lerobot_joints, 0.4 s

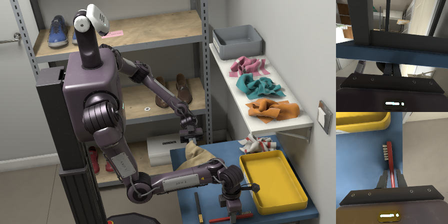R joints 14 13 -3 85 58 -105 123, 489 -345 14, 0 -1 -100, 0 -100 1, 24. L joints 34 43 -78 68 -23 64 22, 419 77 18, -2 -100 0, 100 -2 -1, 2. Torso joints 762. Base. Camera 240 -1318 1207, 4 82 -57, 99 -12 -9
{"right_j1.pos": 14.0, "right_j2.pos": 12.5, "right_j3.pos": -3.1, "right_j4.pos": 84.8, "right_j5.pos": 57.7, "right_j6.pos": -105.0, "right_j7.pos": 123.2, "right_grip.pos": 22, "left_j1.pos": 34.3, "left_j2.pos": 43.0, "left_j3.pos": -78.2, "left_j4.pos": 67.9, "left_j5.pos": -23.0, "left_j6.pos": 64.5, "left_j7.pos": 21.9, "left_grip.pos": 2, "t1.pos": 761.9, "forward.pos": 0.0, "left.pos": 0.0, "turn_left.pos": 0.0}

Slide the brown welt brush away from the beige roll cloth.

{"right_j1.pos": 13.2, "right_j2.pos": 15.6, "right_j3.pos": -5.2, "right_j4.pos": 89.7, "right_j5.pos": 56.1, "right_j6.pos": -109.4, "right_j7.pos": 122.4, "right_grip.pos": 25, "left_j1.pos": 34.3, "left_j2.pos": 43.0, "left_j3.pos": -78.2, "left_j4.pos": 67.9, "left_j5.pos": -23.0, "left_j6.pos": 64.5, "left_j7.pos": 21.9, "left_grip.pos": 3, "t1.pos": 761.9, "forward.pos": 0.0, "left.pos": -0.1, "turn_left.pos": 0.0}
